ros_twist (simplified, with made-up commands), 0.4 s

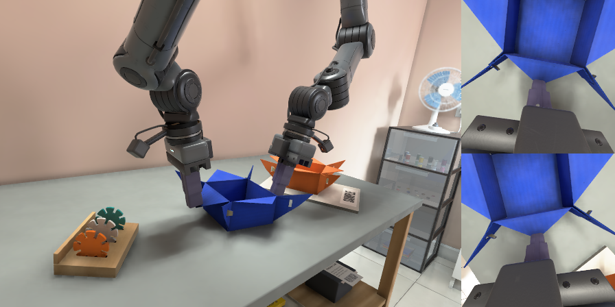R 92 -27 49, 18 17 -97, 69 -72 0, 0. L 241 116 49, -17 -17 -97, -69 72 0, 0. Base. Camera 69 624 270, 21 -95 -23, -97 -24 11

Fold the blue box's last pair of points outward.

right_twist: {linear: {x: 0.009, y: 0.009, z: -0.017}, angular: {x: 0.00, y: 0.00, z: 0.00}}
right_gripper: {position: 0.000}
left_twist: {linear: {x: -0.008, y: -0.009, z: -0.019}, angular: {x: 0.00, y: 0.00, z: 0.00}}
left_gripper: {position: 0.000}
cmd_vel: {linear: {x: 0.000, y: 0.000}, angular: {z: 0.000}}
